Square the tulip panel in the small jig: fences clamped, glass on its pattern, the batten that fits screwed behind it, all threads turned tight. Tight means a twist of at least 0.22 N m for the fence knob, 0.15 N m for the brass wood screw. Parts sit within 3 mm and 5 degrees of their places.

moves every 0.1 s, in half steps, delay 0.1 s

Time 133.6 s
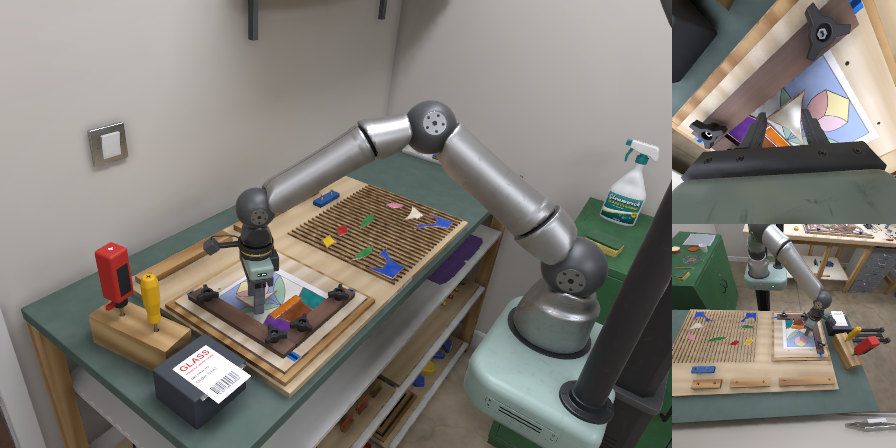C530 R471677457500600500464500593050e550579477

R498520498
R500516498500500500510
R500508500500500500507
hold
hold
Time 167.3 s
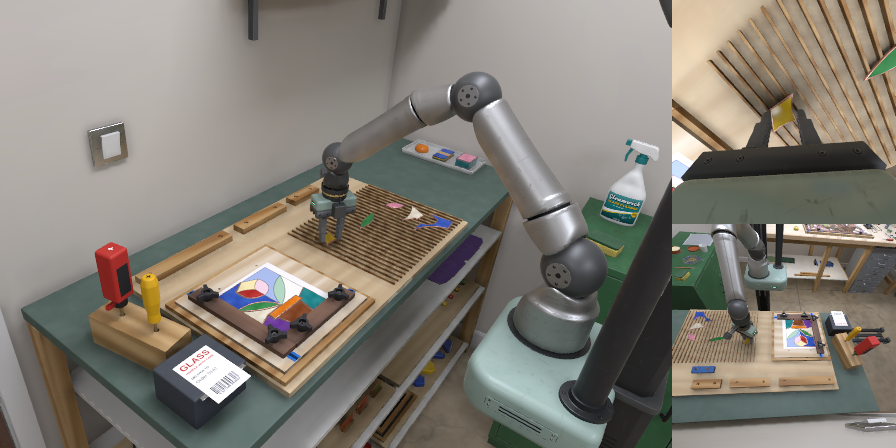C530 R509679533500600500591500541036e575569500

R445456431500520498500
R429476413500526500500
R428490407500528500500
R426496405500528500500e453510456
R424496403500528500500e453514456
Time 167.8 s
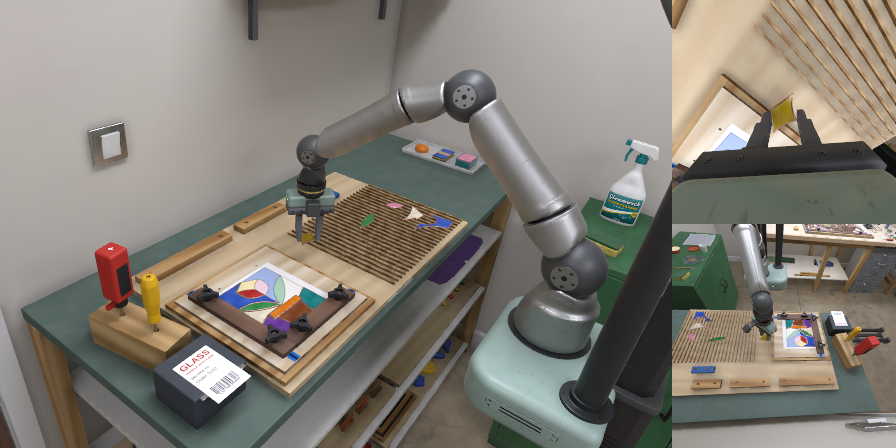C530 R493670511500600500598500521036e568566488

R426496403500526502500e453518452
R426496403500526502500e453522450
R426500405500528500500e451530451
R431506414500526500500
R456530444500516500500
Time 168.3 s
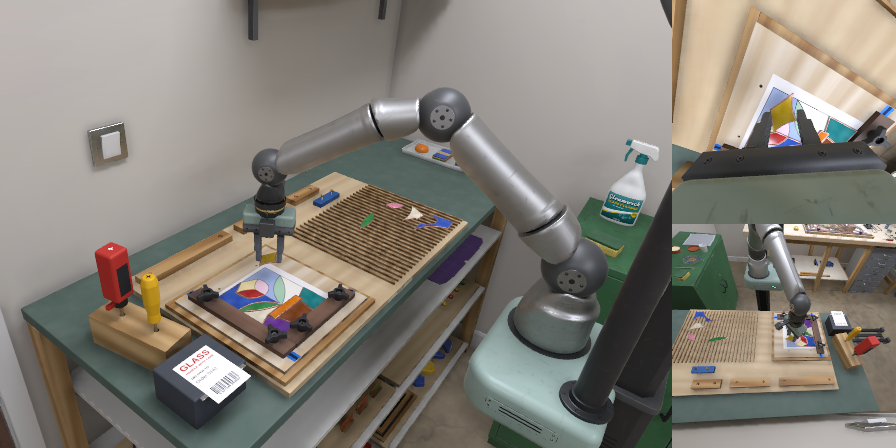C530 R472670485500600500600500495036e555572475

R481546476500506502500
R493534495500502502500
hold
hold
hold
hold
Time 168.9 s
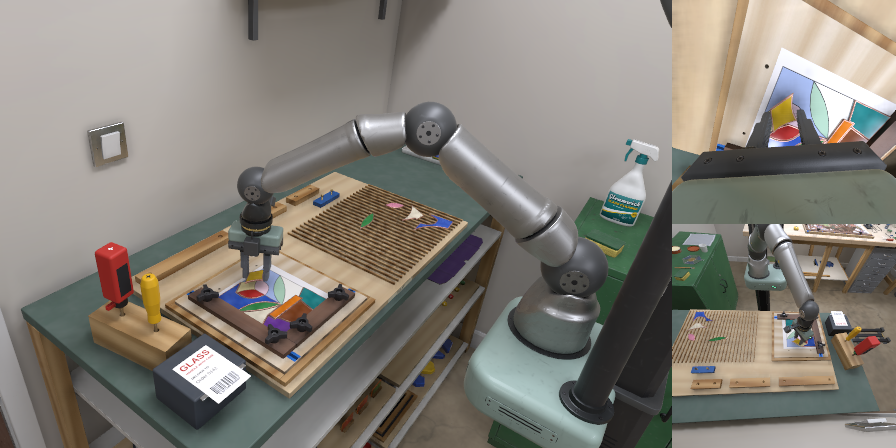C530 R468677479500600500599500489036e548578471

hold
R500510500
R500520498
R500522498
R500516500500500500510
R500508500500500500507
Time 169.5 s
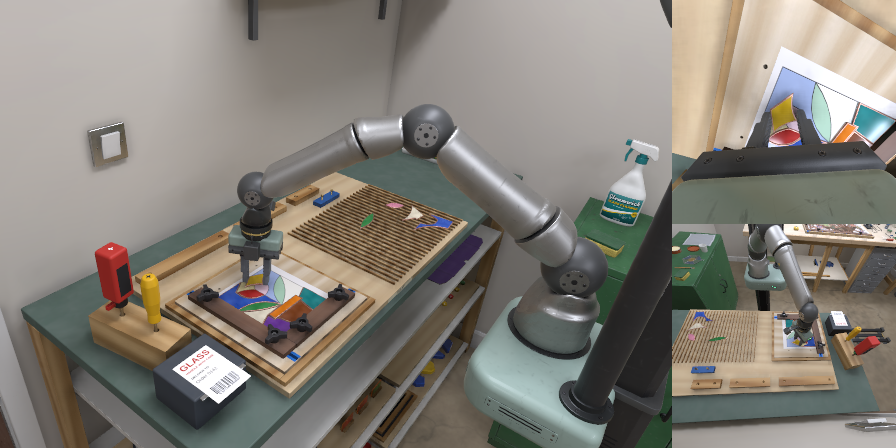C530 R468680479500600500599500489036e547579471

R500500500
R500490500
R500484500
R500490502
R503500506
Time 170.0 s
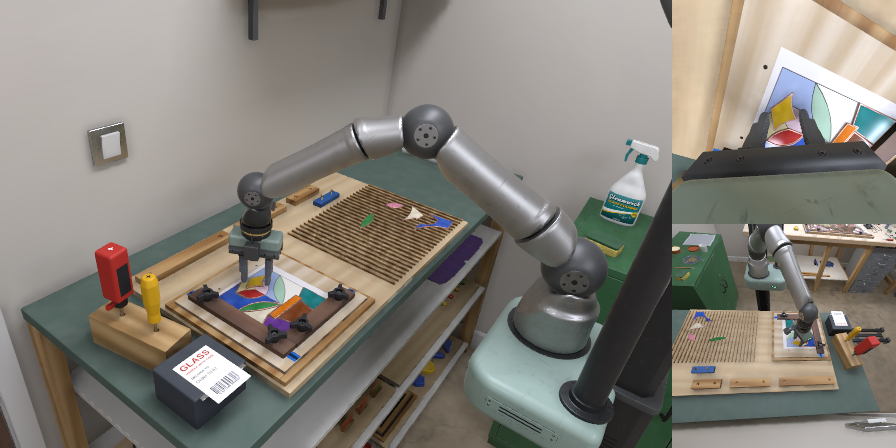C530 R468679479500600500599500489043e548579471

hold
R500502502
R500500500500500500460
R500500500500500500460
R500500500500500500460
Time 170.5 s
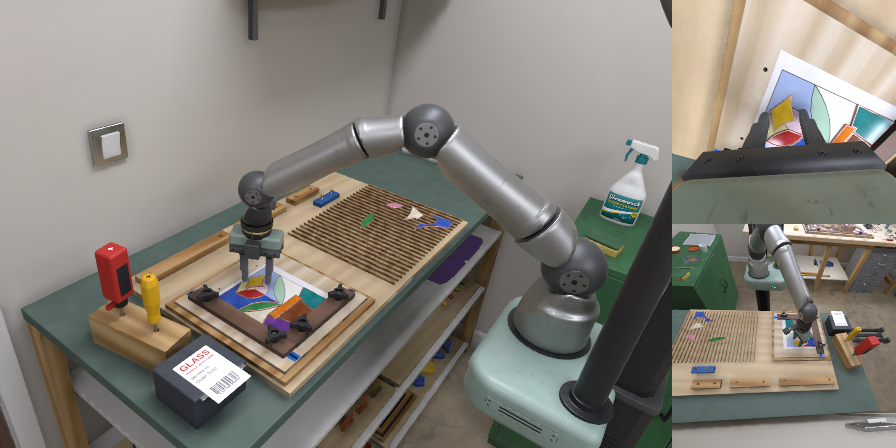C530 R468679480500600500599500489029e548579471

R500500500500500500486
R500502500
R500508500
R500512500
R496510498
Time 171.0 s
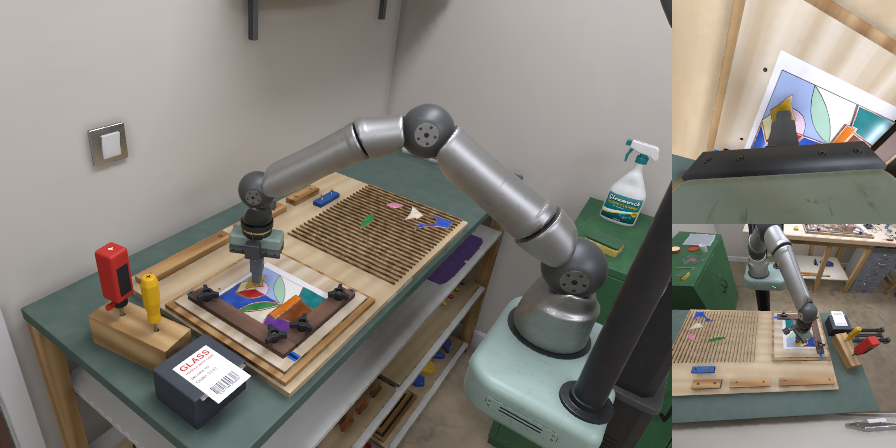C530 R468680480500600500599500489000e548579471

R492506497
R487508491
R483508488
R484508485
R489508487
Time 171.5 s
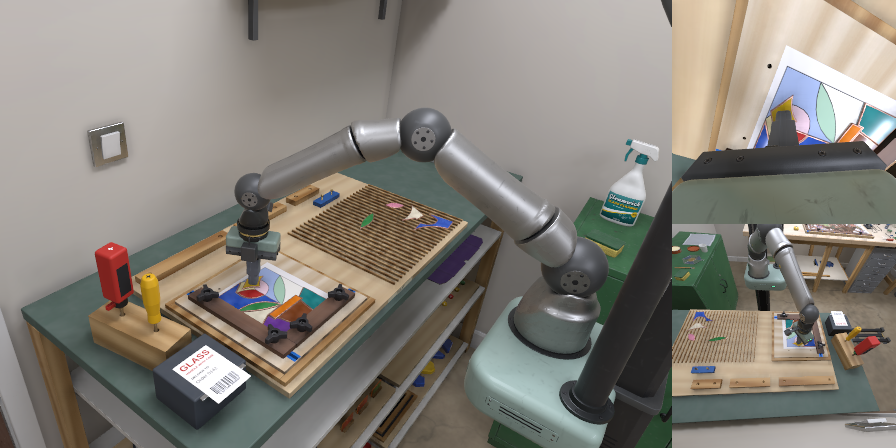C530 R466680479500600500599500489000e546581470

R493508487
R493508487
hold
R497508494
hold
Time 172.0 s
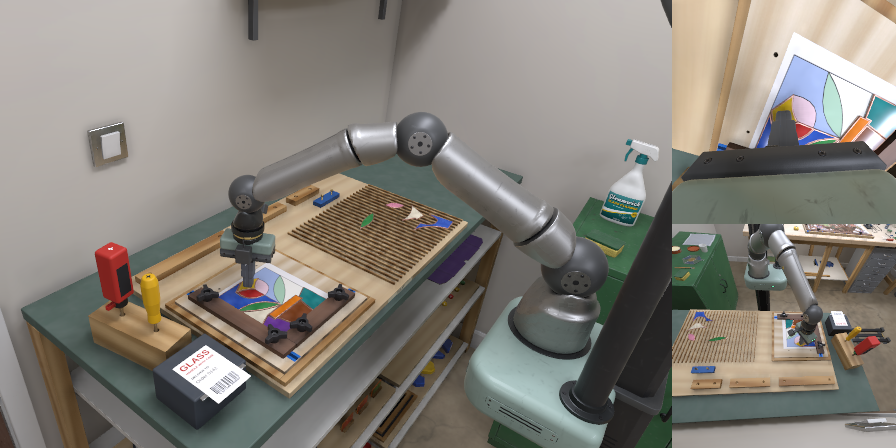C530 R464680476500600501599500489000e545582469

hold
hold
R500476498
R506448503500502500540
R529442533500514500540
R555458567500526500540
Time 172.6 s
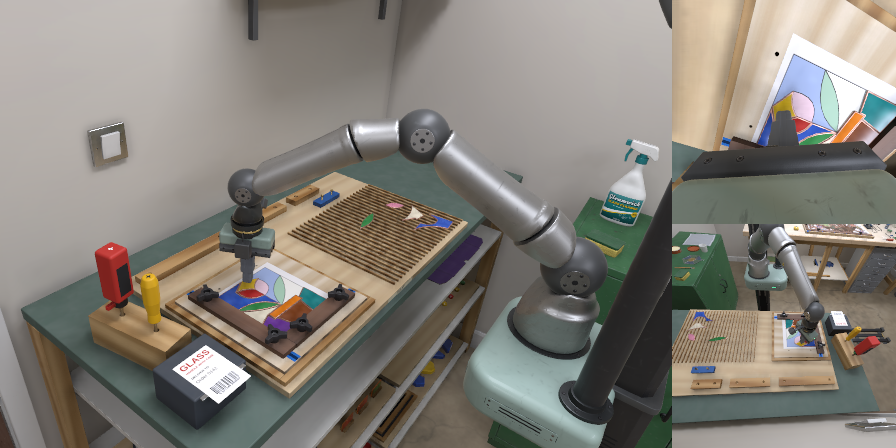C530 R464675476500600501599500489002e547579469

R569478588500532500500e550454539
R575494591500534500500
R576502593498534500500
R576502593500534500500
R576502593500536500500
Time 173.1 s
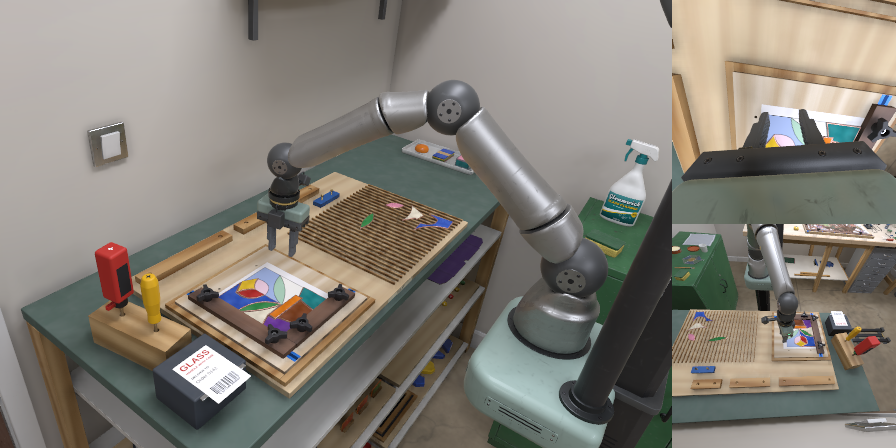C530 R483669499500600500592500460042e559568477

R576502593500536500500
R576502593500534498500
R576502593500534498500
R576502593500534500500
R578502593500534500500e534496537
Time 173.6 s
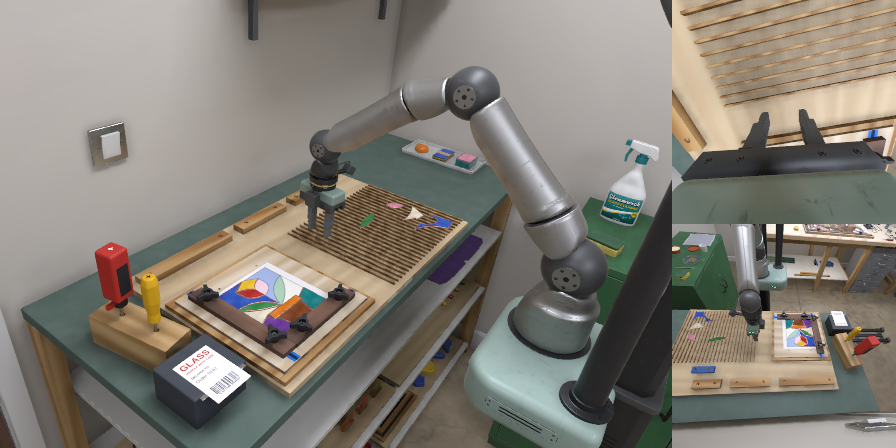C530 R504670525500600500573500432042e569563485

R576502593500536500500e532500539
R576504593500536500500e528504535
R575502591500534500500e526508536
R576502593502534500500e524510536
R576502593502534500500e522514538
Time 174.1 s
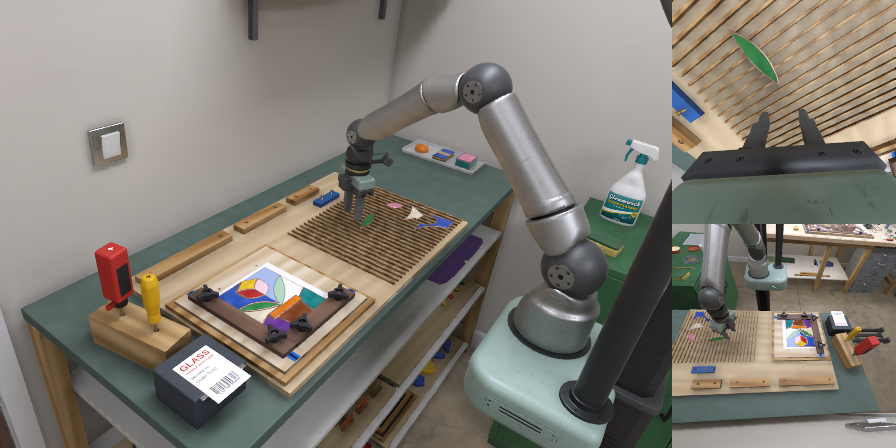C530 R525671551500600500546500411042e578563496

R576502593500534500500e522520542
R576502593500534500500e522524544
R576502593500536500500e522526544
R575502591500534500500e523532546
R571506587500532500500e521536546
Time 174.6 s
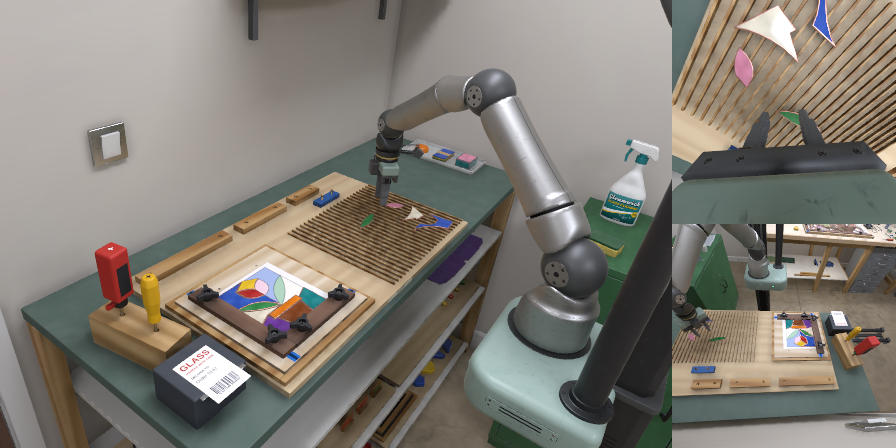C530 R546671577500600500514500401042e584569507

R553522565502524500500e514536539
R530536537502514500500
R512526515500506500500
hold
R500500500
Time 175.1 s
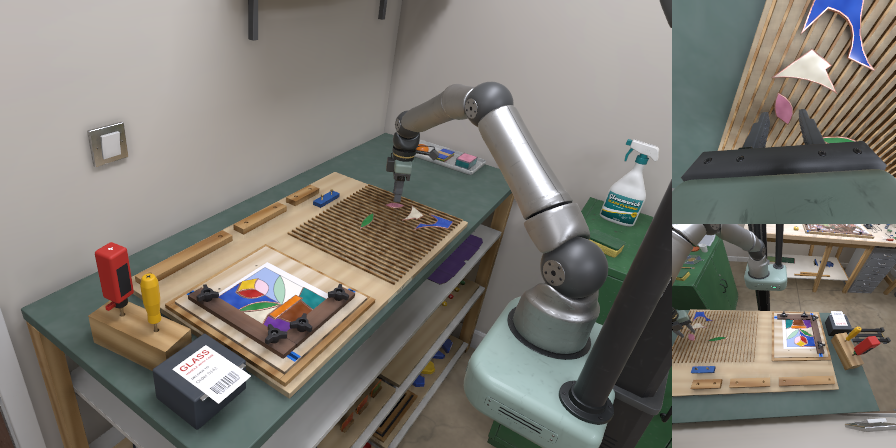C530 R559677592500600500494500400042e588578516

hold
R498502500
R498514500
R496526498
R496532498500498500500
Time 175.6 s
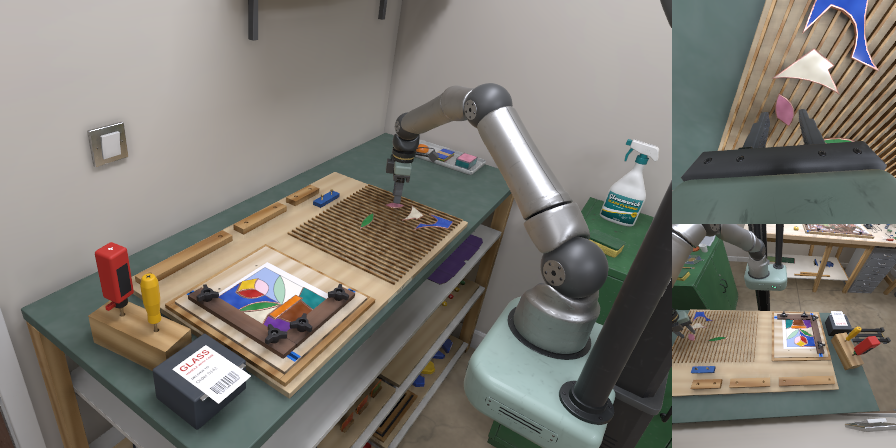C530 R559679592500600500495500400042e587578517

R498530498
R498518500
R500506500
hold
hold
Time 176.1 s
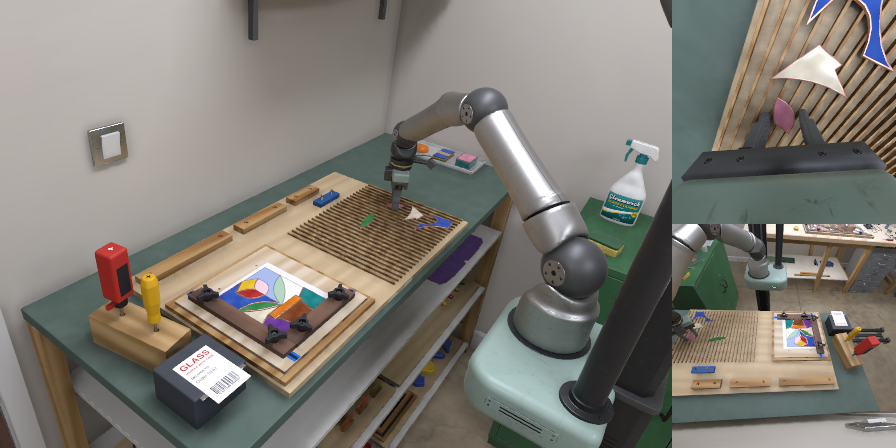C530 R558684592500600500495500400042e586581518

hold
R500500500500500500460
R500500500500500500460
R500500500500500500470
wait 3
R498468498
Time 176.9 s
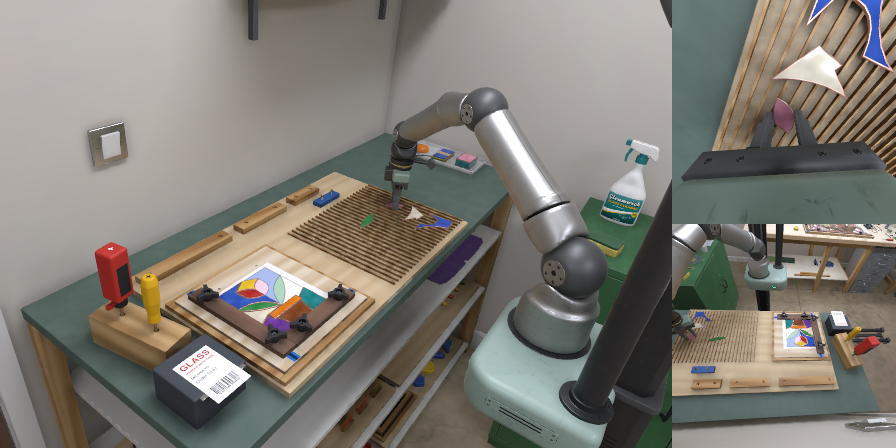C530 R558684592500600500495500400030e586581518

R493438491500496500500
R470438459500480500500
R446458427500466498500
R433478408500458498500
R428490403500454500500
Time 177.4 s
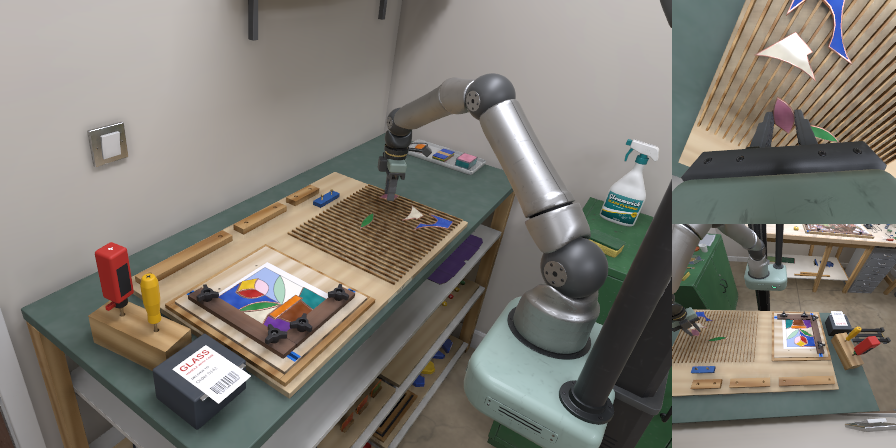C530 R550671581500600500514500401030e586572510

R426498401500454500500e488468457
R426498399500454500500
R428498401498454500500
R428498401498454500500
R426498401500454500500
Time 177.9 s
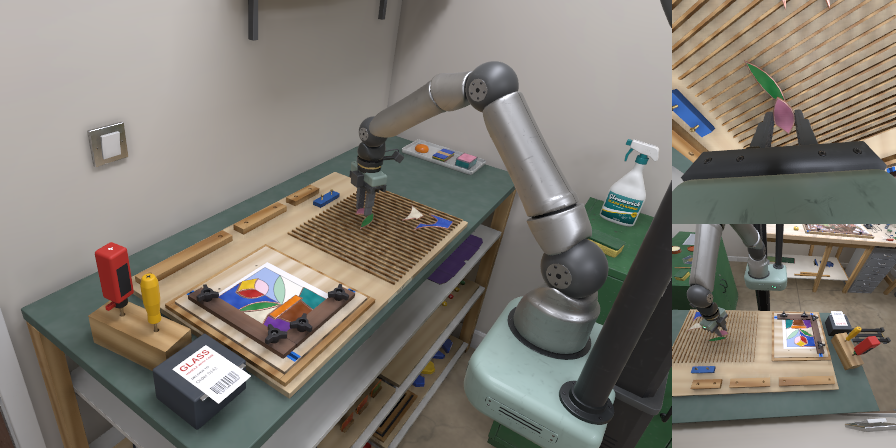C530 R529671553500600500556500417030e581563498

R426498399500454500500
R426498401500454500500
R428498401498454500500
R428498401498454500500e475502474
R426498401500454500500e472506477
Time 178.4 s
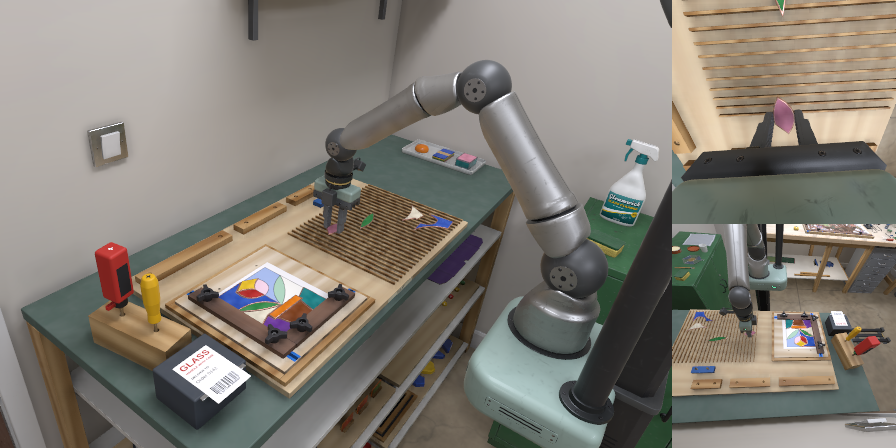C530 R507670522500600500589500454030e572561486

R426498401500454500500e467508473
R426496399500454500500e465512471
R428498401500454500500e463518474
R428500401500454500500
R428500403500456500500
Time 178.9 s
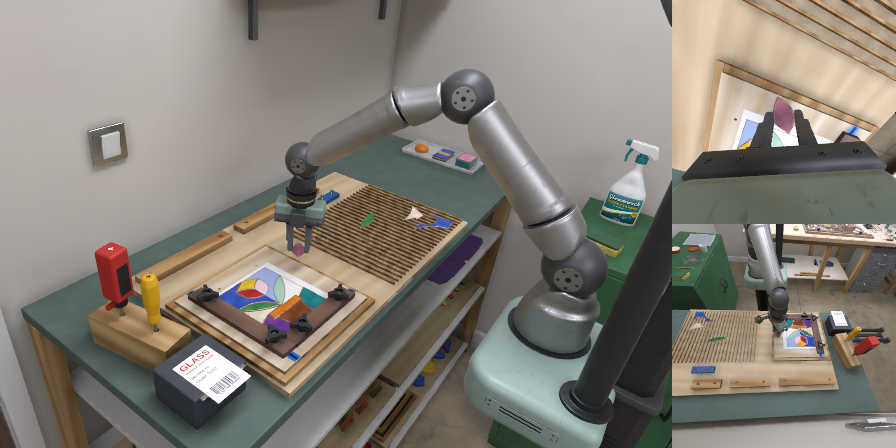C530 R488669497500600500600500493030e565564480

R433508410500460500500
R456530440498472502500
R481548474498488502500
R495534494
R500512500500500500500
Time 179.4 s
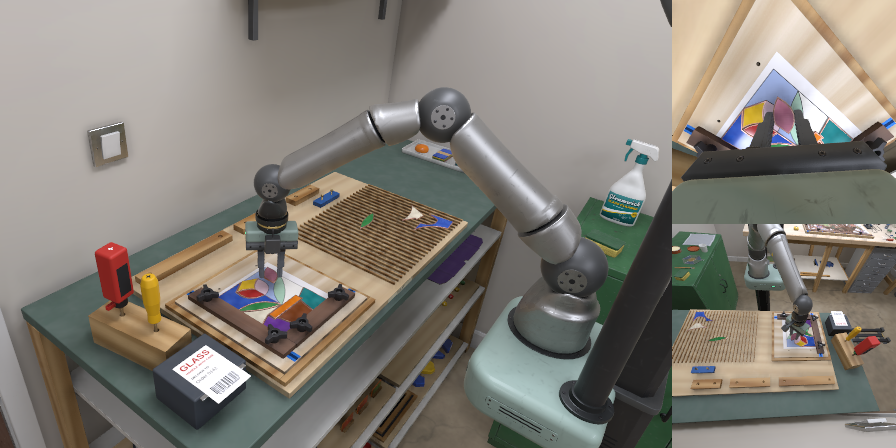C530 R476676480500600500598500519030e554572474

hold
R500500502
R500502500
R500510498500498500500
R500518498
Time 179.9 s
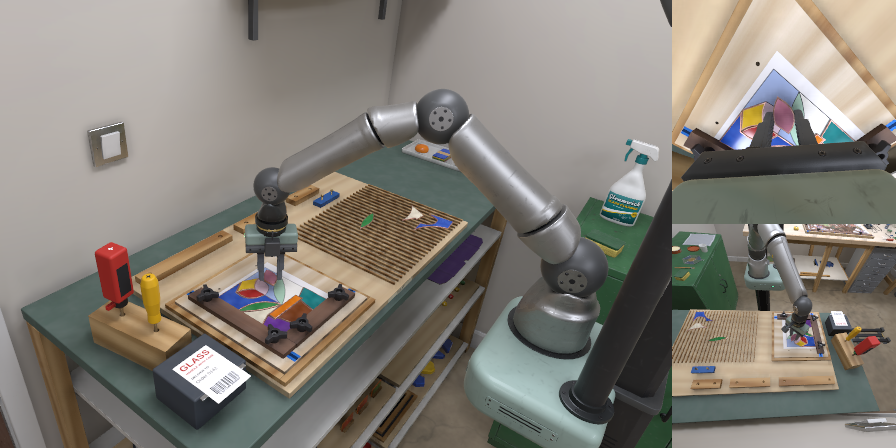C530 R476677480500600500598500519030e554572474

R498520500
R498516500500500500510
R500508500500500500507
R500502500
hold
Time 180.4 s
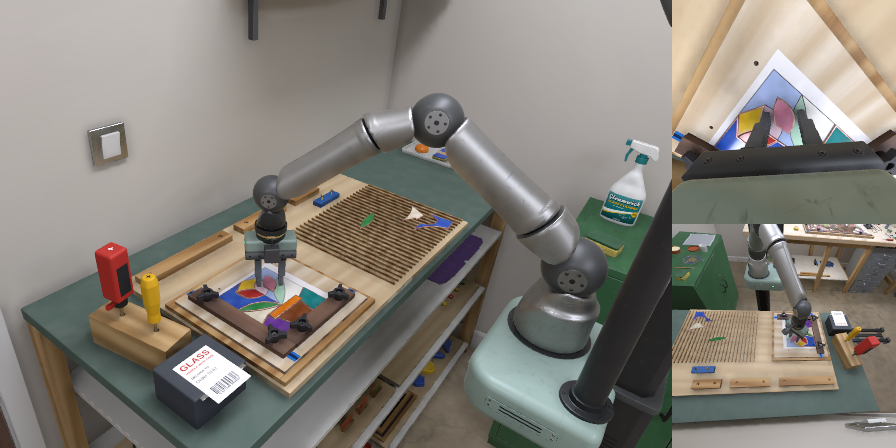C530 R476681480500600500598500520036e552574474

R500498500
R500492500
R500486500
R500490500
R500498500
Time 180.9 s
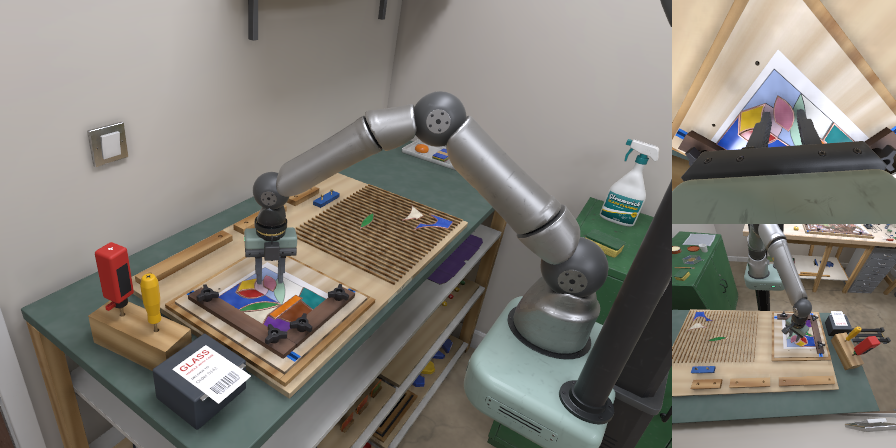C530 R475679480500600500598500520037e553574474

R500502500500500500464
hold
hold
hold
R500502500
R500508500
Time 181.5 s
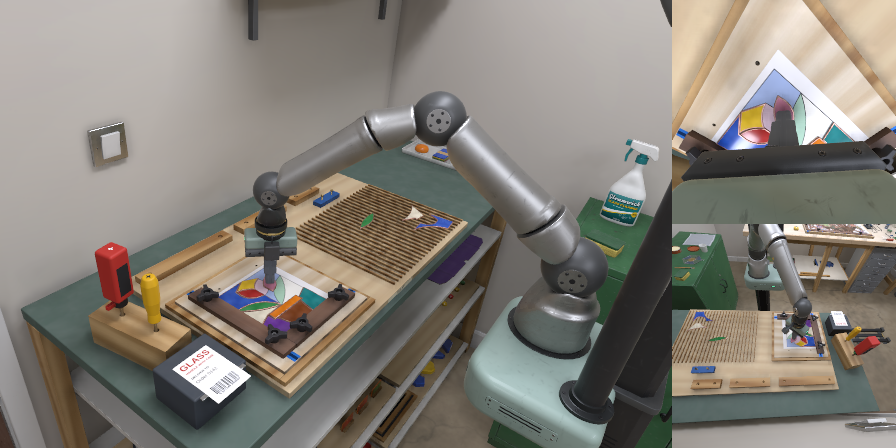C530 R475679480500600500598500520000e553574474

R500512500
R498510498
R495506494
R491508487
R486508481
